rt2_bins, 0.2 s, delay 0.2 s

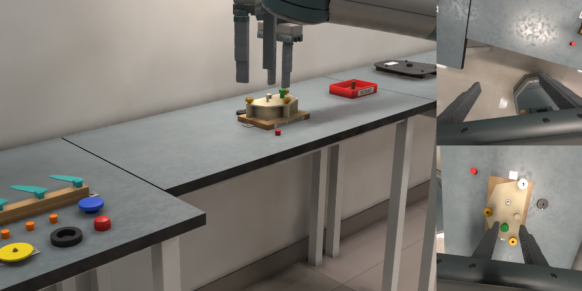R 665 -162 103, 0 0 -100, 92 -40 0, 44. L 558 259 230, 0 0 -100, 0 -100 0, 128. Camera 91 1384 491, 42 -85 -33, -90 -44 -1

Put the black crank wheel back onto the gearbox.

0 155 132 106 128 128 128 168 128 128 128 128 128 128 0
